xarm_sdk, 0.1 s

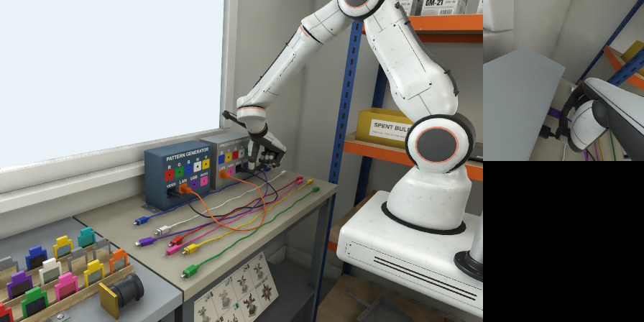R 610 -146 41, 17 -2 -99, -9 -100 1, 0, tips 25 55 154, 26 77 156, 9 65 89, -14 61 79, -31 59 72. Base. Camera 6 783 427, 56 -77 -30, -79 -60 6
arm.set_servo_cartesian([610.4, -145.7, 40.8, 179.6, -9.6, -5.1])
arm.set_gripper_position(0)
arm.move_thumb(24.6, 55.4, 154.2)
arm.move_index(26.5, 77.3, 156.1)
arm.move_middle(9.3, 64.5, 88.9)
arm.move_ring(-14.1, 60.9, 79.1)
arm.move_little(-31.1, 59.2, 72.0)
base.move(0.0, 0.0, 0.0)

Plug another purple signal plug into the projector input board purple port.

arm.set_servo_cartesian([616.3, -145.9, 40.9, 179.6, -9.8, -5.2])
arm.move_thumb(25.3, 60.5, 152.0)
arm.move_index(27.3, 72.5, 153.9)
arm.move_middle(9.4, 63.8, 89.7)
arm.move_ring(-14.3, 61.4, 78.7)
arm.move_little(-30.4, 58.7, 72.1)
base.move(0.1, 0.0, 0.0)
